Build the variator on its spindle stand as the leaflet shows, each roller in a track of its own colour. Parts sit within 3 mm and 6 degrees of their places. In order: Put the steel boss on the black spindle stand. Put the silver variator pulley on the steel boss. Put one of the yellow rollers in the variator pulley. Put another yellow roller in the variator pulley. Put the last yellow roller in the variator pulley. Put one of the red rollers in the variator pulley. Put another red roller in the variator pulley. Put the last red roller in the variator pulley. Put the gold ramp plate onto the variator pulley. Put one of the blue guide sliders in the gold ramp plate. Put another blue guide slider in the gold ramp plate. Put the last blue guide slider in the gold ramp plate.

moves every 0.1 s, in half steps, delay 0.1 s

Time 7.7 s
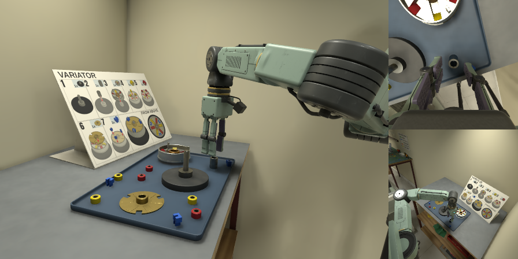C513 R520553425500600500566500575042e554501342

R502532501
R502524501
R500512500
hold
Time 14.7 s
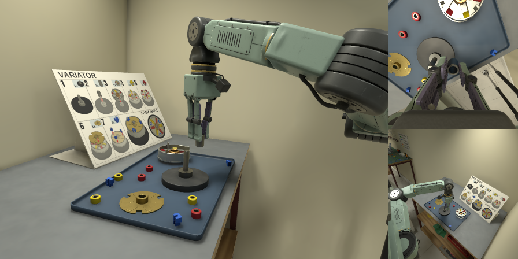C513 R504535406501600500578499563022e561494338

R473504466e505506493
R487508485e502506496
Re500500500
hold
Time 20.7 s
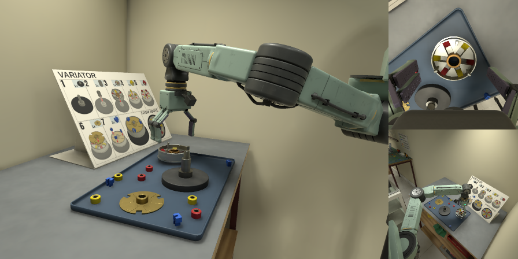C513 R489551439501600500578500562120e538499363

R500504500
hold
hold
hold
hold
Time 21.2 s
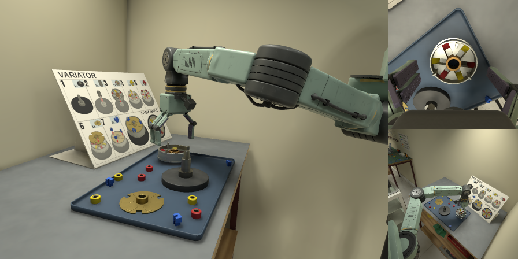C513 R489552439500600500578500562120e538499363

hold
R500502500
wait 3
R500508500500500500497
R501516498500500500494
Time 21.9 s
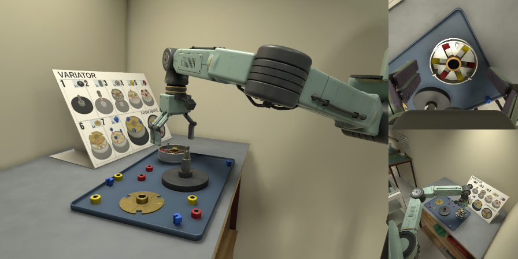C513 R489553439500600500578500562120e538500363

R503524499
R503528499
R503528499
R500520500
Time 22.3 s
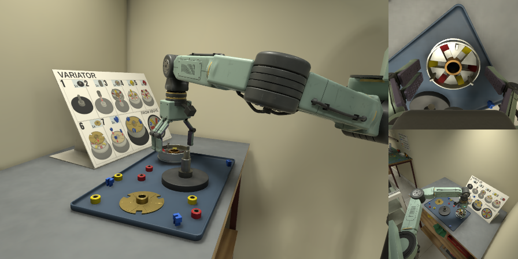C513 R490558439500600500578500562114e537503362

R500508500
R500502500
R500500500500500500474
hold
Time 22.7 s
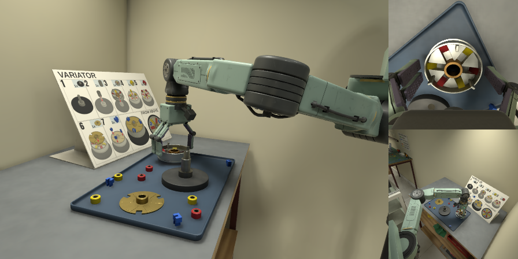C513 R490559439500600500578500562112e537503362

hold
R500500500
hold
hold
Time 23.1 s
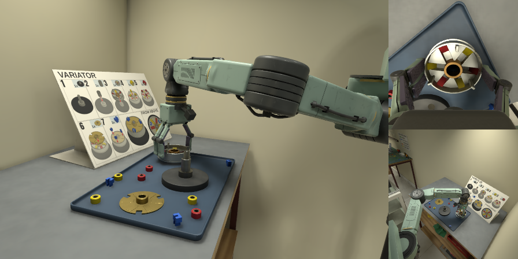C513 R490559439500600500578500562099e537503362

hold
hold
R500484500
R500464496e508476497
R504434482501506503500e516464489
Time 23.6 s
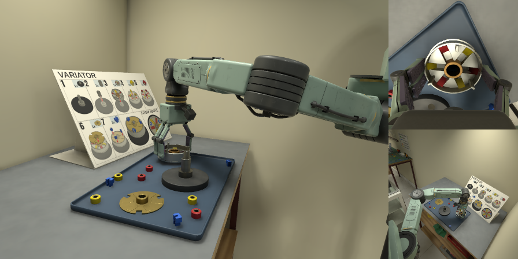C513 R490558439500600500578500562099e538502362

R509412465499510502500e525460478
R517416440500514500500e535468461
R522430416501518498500e546474444
R525448397501520498500
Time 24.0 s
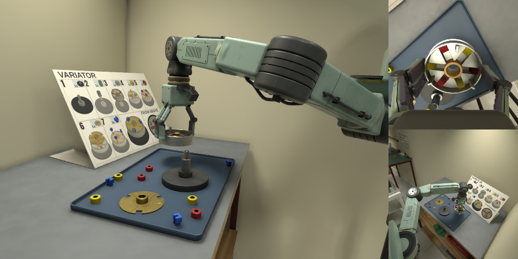C513 R493540426499600500584500554099e545495354

R527462394498520499500
R527476394498520499500
R525488402498522499500e556508442
R517504431501518498500e543510457
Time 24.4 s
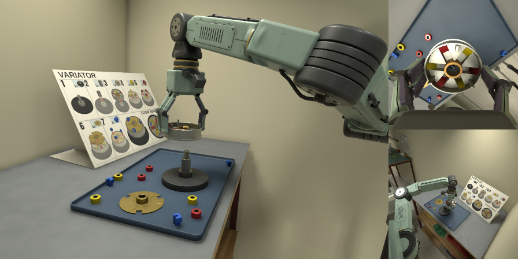C513 R498534407499600500591501542099e558496339

R511514461500510500500
R505512485498504499500
hold
hold
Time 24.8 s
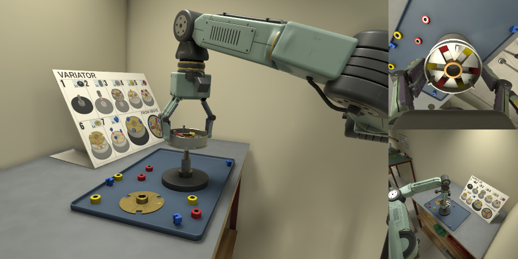C513 R500537399500600500593500536099e561497336

hold
R500504500
R500512500
R500520500
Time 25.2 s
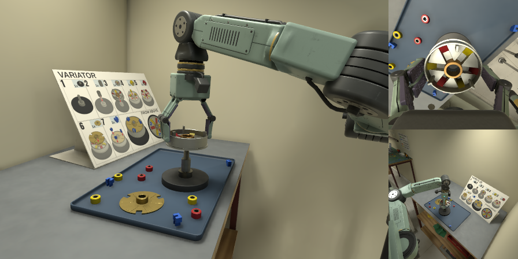C513 R499539399500600500593500536099e561498336

R500524500
R500526500
R500526500
R500526500
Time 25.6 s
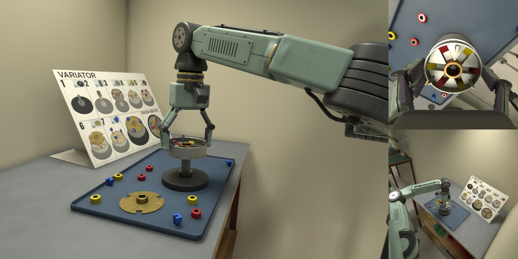C513 R499544399500600500593500536099e560502335

R500526500
R500528500e502510496
R500526500e502508496
R500518500e502508496
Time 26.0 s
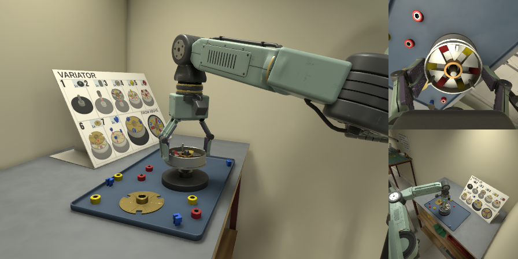C513 R499551399500600500593500536099e561504334

R500512500e501506498
R500506500e501504498
hold
hold
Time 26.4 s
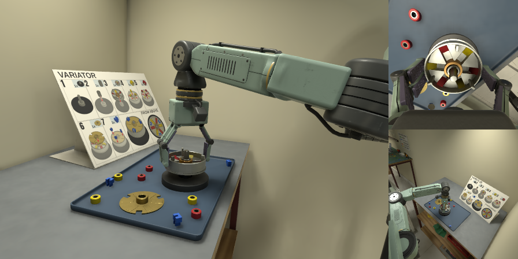C513 R499552399500600500593500536099e561505334

hold
R502502501500500500510
R502502501500500500509
R500500500
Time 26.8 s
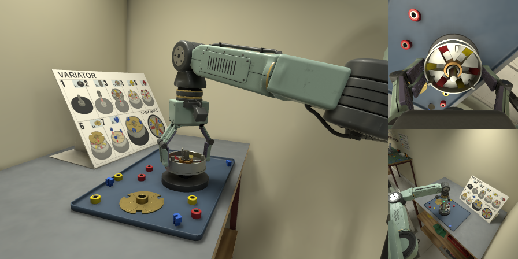C513 R500552399500600500593500536105e561506334

hold
hold
hold
R500486500
R500466500500502500460
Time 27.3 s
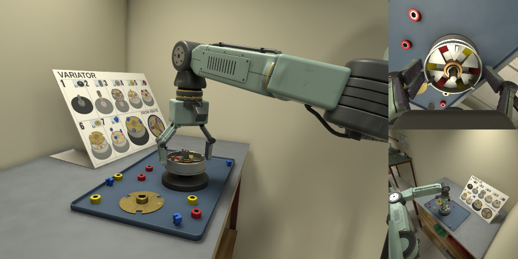C513 R499551399500600500593500536108e561505334

R502436496496512498460e502458510
R501416492493524497460e506422520
R503424477482546496460e507424523
R505444463475566498460e507452514
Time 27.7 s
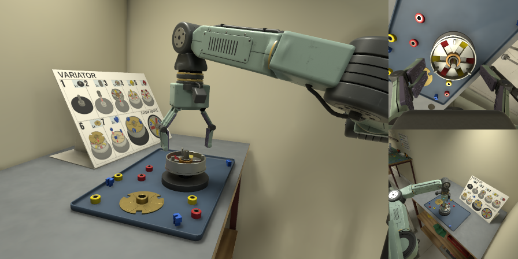C513 R500538398501600496597500523092e562493337

R506470450471576501460e513478499
R507488444470580504460e530490482
R511506439471580507462e545504467
R511520439473578512500e559516454
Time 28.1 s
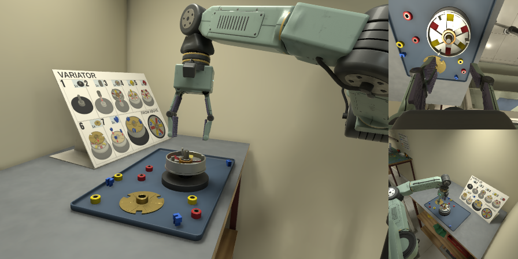C513 R501532387491597477594501467055e568490334

R512536442476576516500e572534444
R512552448478574516500e583550440
R508572462484562517500e577564449
R507584475490548513500e569564458
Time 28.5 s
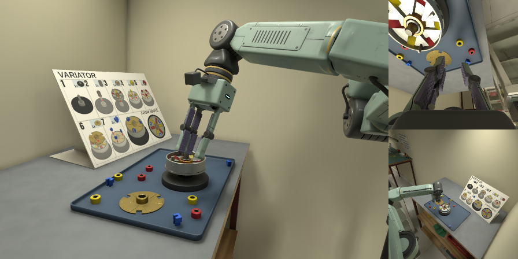C513 R503541375465590472563500422031e584500322

R505570489494528508500
R502546496498512504500
R500522500
hold
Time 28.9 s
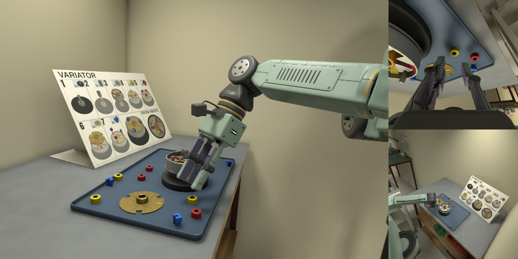C513 R504555373456587476547500412031e590508318

hold
R500504500
R501512498
R503518499
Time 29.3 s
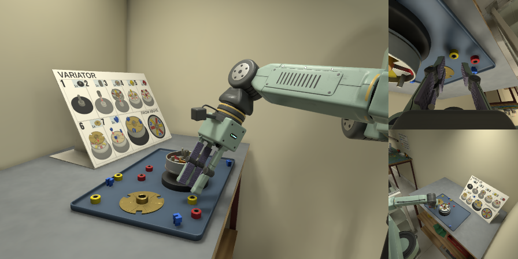C513 R504556373456587476548500412031e590508318

R503522499
R500518500
R500514500
hold
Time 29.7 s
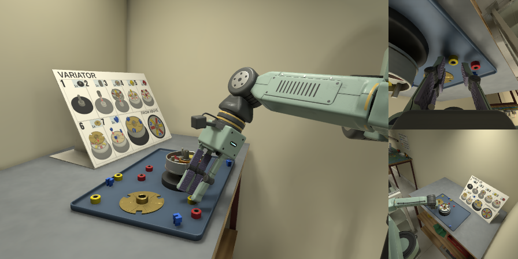C513 R504560372456587477548500412031e590510318

R500502500
hold
R500500500500500500485
R500500500
hold
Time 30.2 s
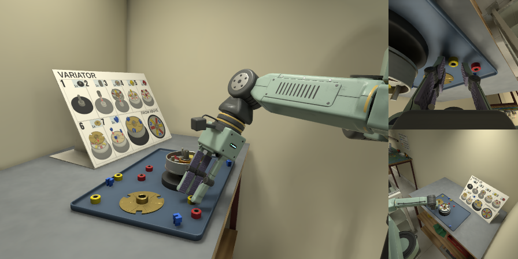C513 R504560372456587477548501412025e590511318

hold
hold
hold
R500500500500500500496
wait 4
R498498499502500495500
R496494500506500485500
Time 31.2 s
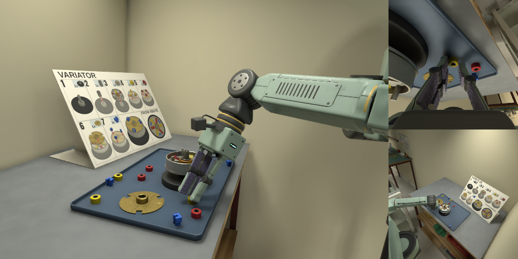C513 R504560372456587477548500412019e590510318

R493494501514500473500
R492494503520500465500
R489496506522500459500
R486498507524500456500
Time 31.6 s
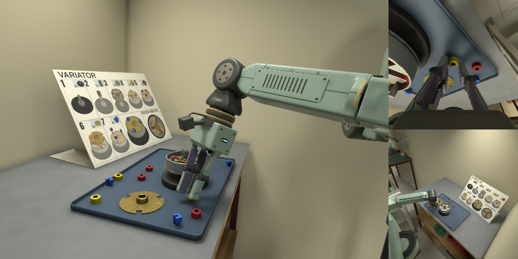C513 R503559373476596487548500412019e582510321

R487500505523500458500e449502521
R489502504522500459500e448504523
R492506503516500472500e463500519
R495508502510500482500e479492513
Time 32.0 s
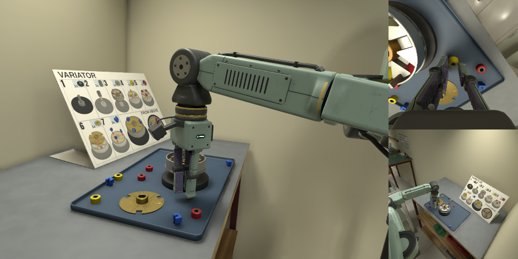C513 R500559374506600504548500412019e572511325

R496506498504500491500e490486507
R495504496e496484505
R492506494e499492502
R490508493e497498503
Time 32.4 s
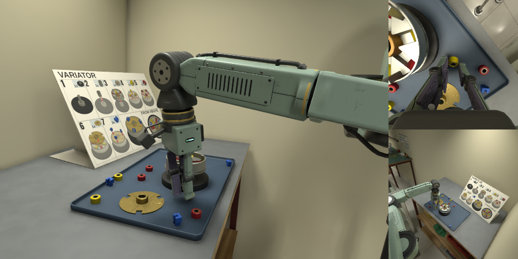C513 R499560374513599507548500412020e571508327

R490508493
R491510496499500502510
R495506498499500502505
hold
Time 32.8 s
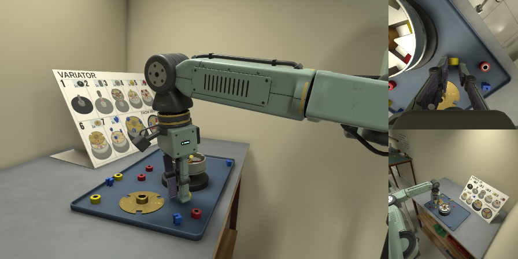C513 R497561372512599507548500412021e570509327

R500500500
hold
R500494500500496500500
R502486501500488500500
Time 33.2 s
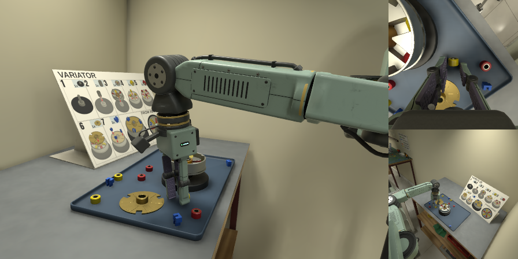C513 R497561373512599507549500413025e570509327

R503480503497460503500
R504480506496430505500e521478492
R503486508493410506500e523472493
R504492506494402504500e525470493
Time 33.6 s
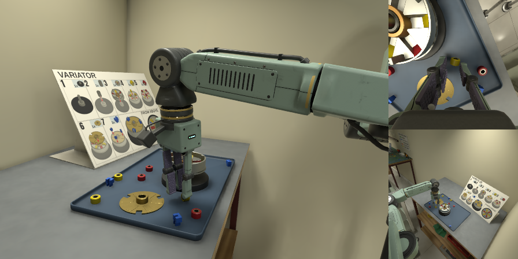C513 R498557373507599508577500436025e573505326

R503496508492400503500e518466499
R505498509493400501500
R504500511493404501500e505464509
R502500510492410499500e499460513
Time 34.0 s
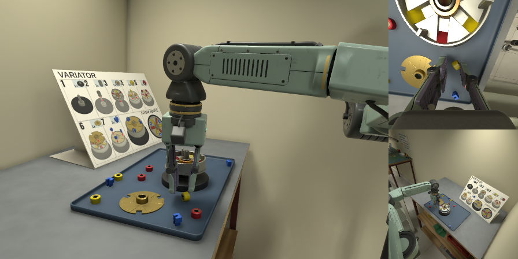C513 R499557375500600504600500504025e576497326

R501498507495432498500e494470513
R500500504496456498500
R500500500498478499500
R500500500
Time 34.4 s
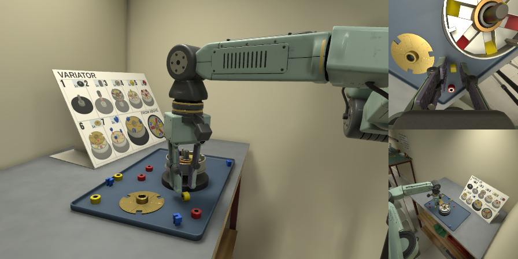C513 R499557377500600500588500547025e575493328

hold
hold
R498506499500496500500
R498510499500492500500
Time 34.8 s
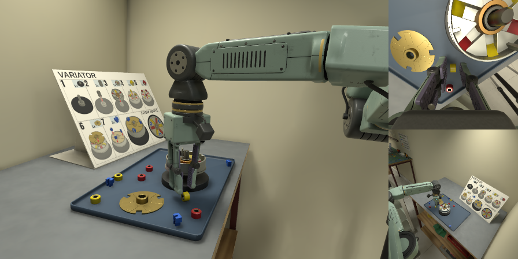C513 R499557376500600500587500549025e575493328

R498512499
R500512500
hold
hold
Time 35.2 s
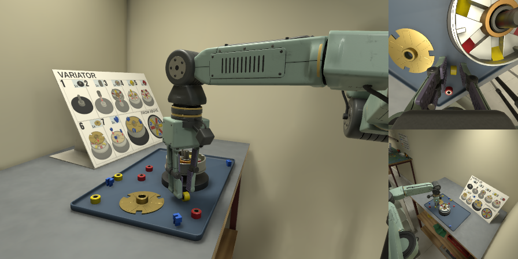C513 R499559376500600500586500551025e575494328

R500500500500500500484
hold
hold
hold
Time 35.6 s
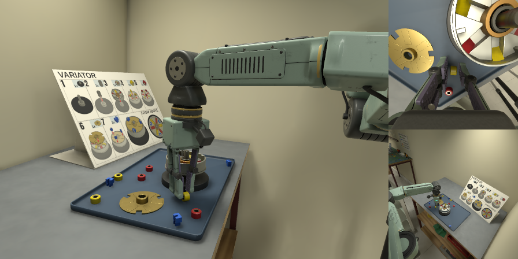C513 R499559376500600500586500551014e575494328

hold
hold
R500500500500500500495
R500500500500500500504
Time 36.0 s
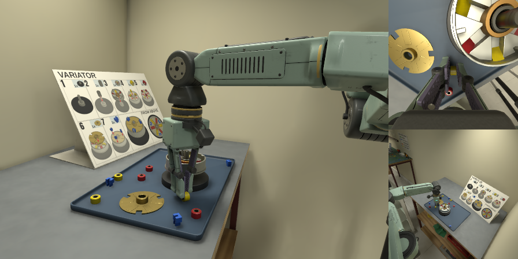C513 R499559376500600500586500551013e575494328

hold
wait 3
R500480500
R503456503502498501500
R508422517505490502500e506490501
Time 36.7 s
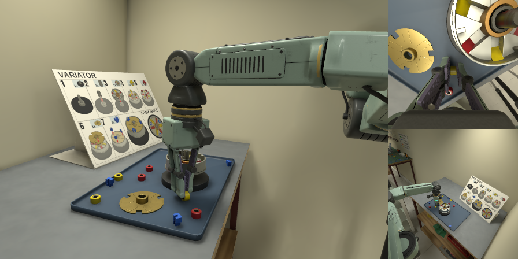C513 R499556376500600500586500551013e576493328

R513400536508480506500e507482503
R518414569511470509500e502484505
R522450590513466510500e492504503
R514492574512474507500e487516501
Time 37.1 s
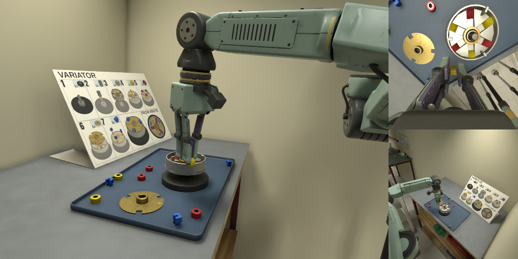C513 R502539387494600506576501565013e576491329

R503518543507484503500
R497520516504492502500
hold
hold
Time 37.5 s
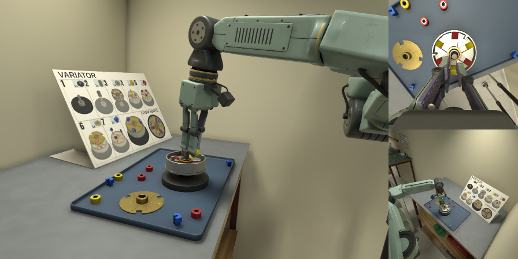C513 R503541395490599509569500573013e575493328

hold
R499506502
R499510502
R500516500
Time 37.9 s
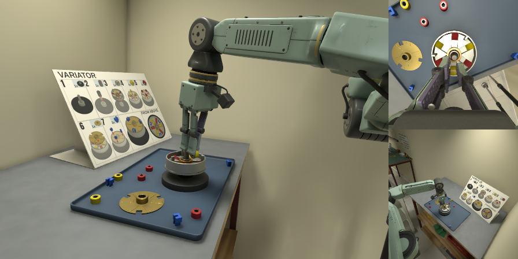C513 R503542395490599509569500573013e574493328

R500518500
R500520500
R500520500
R500516500
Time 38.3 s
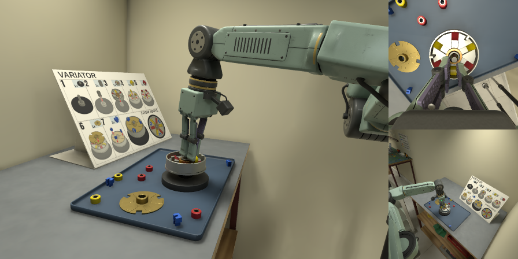C513 R503546395490599509569500573013e574496328

R500512500
hold
hold
hold
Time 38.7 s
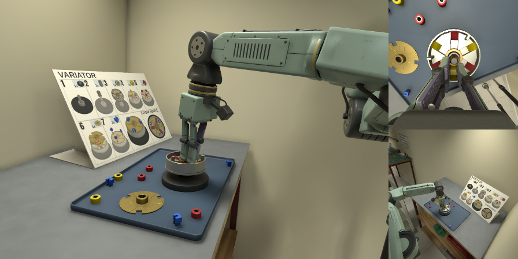C513 R503548395490599509569500573013e574496328

R500500500500500500510
R500500500500500500504
hold
hold
hold
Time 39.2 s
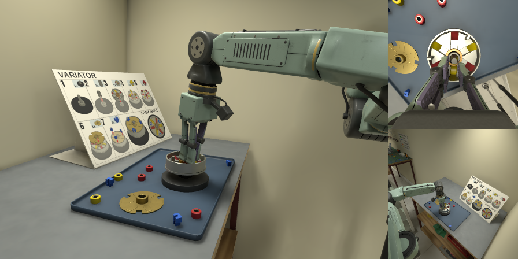C513 R503548395490599509569500573017e574496328

hold
R500482500
R498464499500496500514e501478507
R487458494496468494500e491460520
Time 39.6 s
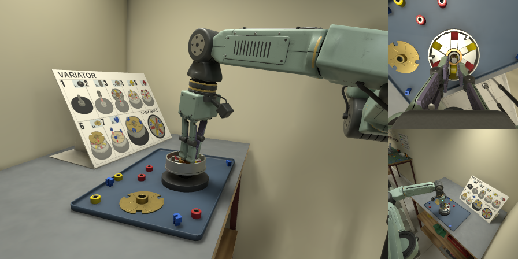C513 R503544395490599509568500574017e574494328

R474462489492438488500e467472531
R458476482491416481500e450480539
R447490477494406478500e448478545
R439498469497402477500e446480548
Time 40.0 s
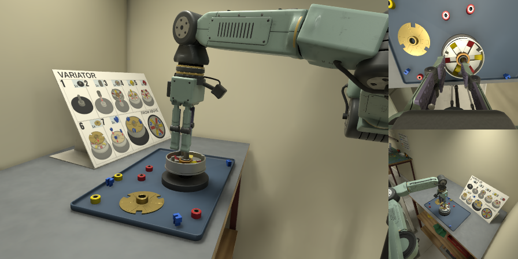C513 R494538392500600501518499598031e566489336

R434502467499404478500e450492546
R431506463503406479500e451504542
R430508461506406481500e454516536
R431512459512408483500e457524529
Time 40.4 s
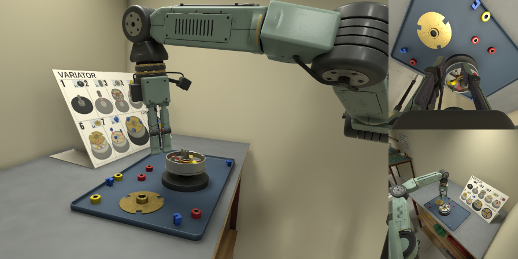C513 R480539384514599509449500586031e555489345

R429514458515406485500e464530523
R433516460516406488500e475534513
R436520461519406491500e487534501
R442524464521406496500e504530480
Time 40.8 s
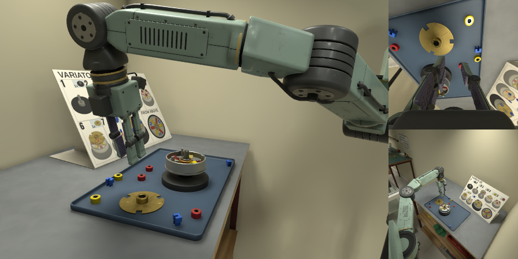C513 R465542376511594531405501533031e548496349

R446528463522404501500e527524459
R455536467521404503500
R467542477519416506500
R480542487515440506500
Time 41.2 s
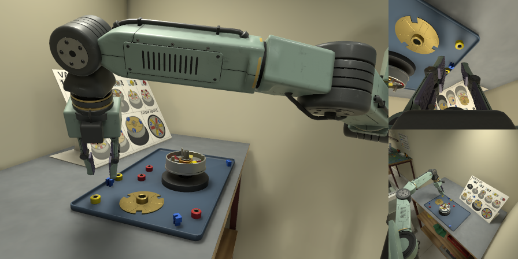C513 R456550369485589544406501466031e555501340

R490538493508466506500
R498522499503488503500
R500508500501496503500
R500500500
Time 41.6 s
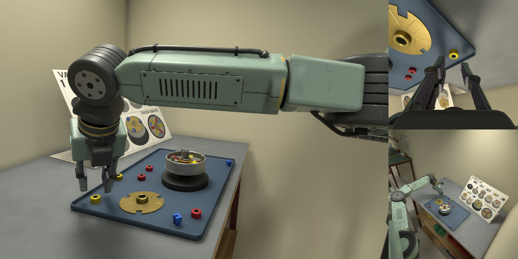C513 R454555368476587544412500452031e559504335

hold
hold
R500504500
R500510500
R500518500e496504500
